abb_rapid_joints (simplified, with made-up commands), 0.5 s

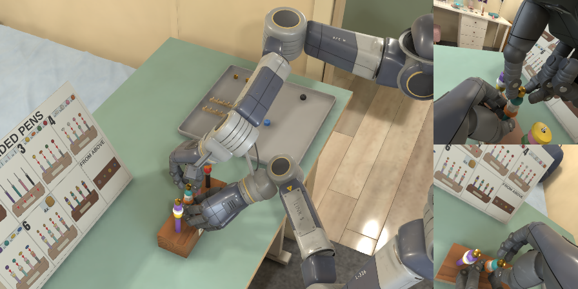R joints 9 93 -97 80 59 -92 103, 557 -32 156, -1 -1 -100, 86 -51 0, 14, tips 14 32 125, 24 61 126, 7 62 125, -10 40 61, -22 40 56. L joints -4 35 -63 84 -31 -90 147, 558 -32 86, 74 -36 -57, -43 -90 0, 5, tips 15 -38 124, 21 -57 125, 3 -59 124, -12 -54 122, -27 -55 109. Torso joints 626. Base. Camera 393 808 1111, 9 -71 -70, -99 -12 0
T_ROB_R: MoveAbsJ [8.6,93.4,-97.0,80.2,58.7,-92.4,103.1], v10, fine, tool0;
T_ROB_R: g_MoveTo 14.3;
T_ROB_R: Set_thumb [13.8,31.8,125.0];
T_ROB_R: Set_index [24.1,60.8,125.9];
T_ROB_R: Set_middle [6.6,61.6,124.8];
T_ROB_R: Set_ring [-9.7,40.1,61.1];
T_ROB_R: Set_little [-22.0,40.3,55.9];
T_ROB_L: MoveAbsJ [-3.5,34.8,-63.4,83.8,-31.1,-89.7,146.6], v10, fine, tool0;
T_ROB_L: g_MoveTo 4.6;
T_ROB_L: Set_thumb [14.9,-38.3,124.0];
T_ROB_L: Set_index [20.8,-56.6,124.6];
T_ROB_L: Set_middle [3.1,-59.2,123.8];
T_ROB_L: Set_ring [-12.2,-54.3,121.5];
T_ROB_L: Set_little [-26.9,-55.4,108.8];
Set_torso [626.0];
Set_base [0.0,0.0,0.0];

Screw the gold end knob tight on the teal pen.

T_ROB_R: MoveAbsJ [27.9,91.5,-94.4,89.5,67.9,-56.6,42.0], v200, fine, tool0;
T_ROB_R: g_MoveTo 16.1;
T_ROB_R: Set_thumb [14.7,30.9,124.2];
T_ROB_R: Set_index [24.1,62.9,125.4];
T_ROB_R: Set_middle [6.6,62.0,124.8];
T_ROB_R: Set_ring [-9.7,40.2,65.8];
T_ROB_R: Set_little [-21.0,39.3,58.9];
T_ROB_L: MoveAbsJ [-3.5,34.7,-63.4,83.6,-31.1,-89.5,146.7], v10, fine, tool0;
T_ROB_L: g_MoveTo 0.0;
T_ROB_L: Set_thumb [14.9,-52.5,118.8];
T_ROB_L: Set_index [20.5,-48.4,121.1];
T_ROB_L: Set_middle [4.1,-53.2,121.8];
T_ROB_L: Set_ring [-12.2,-53.5,121.5];
T_ROB_L: Set_little [-27.7,-55.2,108.9];
Set_torso [626.8];
Set_base [-0.2,-0.2,0.0];
